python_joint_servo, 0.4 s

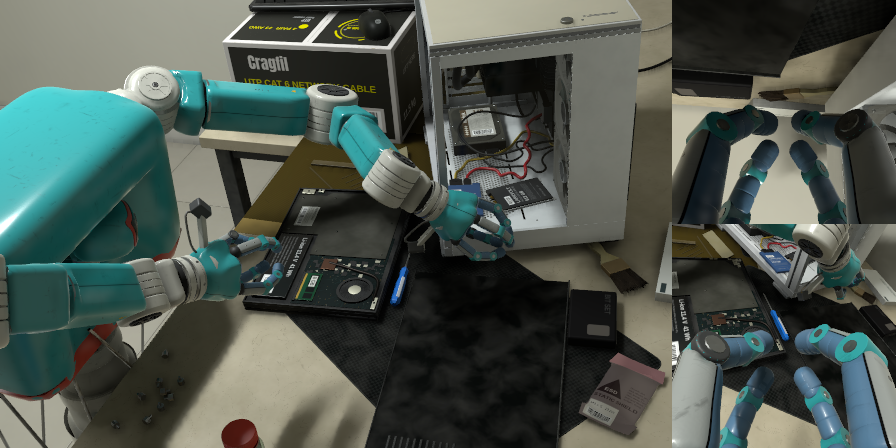R joints 126 52 -117 138 162 33 71, 388 28 216, 37 85 -37, 73 -51 -45, 26, tips 0 -19 123, 20 0 123, 0 20 123, -20 0 123. L joints 63 47 -50 95 24 -82 28, 661 280 92, 72 25 -65, -66 52 -54, 18, tips 0 16 123, 15 0 122, 0 -15 122, -15 0 122. Torso joints 276. Camera 906 -751 936, -37 72 -59, 92 36 -14
right.servo_j([2.192, 0.903, -2.041, 2.400, 2.830, 0.576, 1.240])
right.gripper.move(0.026)
right.move_thumb(0.000, -0.019, 0.123)
right.move_index(0.020, 0.000, 0.123)
right.move_middle(0.000, 0.020, 0.123)
right.move_ring(-0.020, 0.000, 0.123)
left.servo_j([1.098, 0.819, -0.877, 1.651, 0.423, -1.428, 0.491])
left.gripper.move(0.018)
left.move_thumb(0.000, 0.016, 0.123)
left.move_index(0.015, 0.000, 0.122)
left.move_middle(0.000, -0.015, 0.122)
left.move_ring(-0.015, 0.000, 0.122)
torso.move(0.276)

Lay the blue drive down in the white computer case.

right.move_index(0.019, 0.000, 0.123)
left.servo_j([1.087, 0.832, -0.874, 1.667, 0.418, -1.420, 0.493])
left.gripper.move(0.020)
left.move_thumb(0.000, 0.017, 0.123)
left.move_index(0.017, 0.000, 0.123)
left.move_middle(0.000, -0.016, 0.123)
left.move_ring(-0.017, 0.000, 0.123)
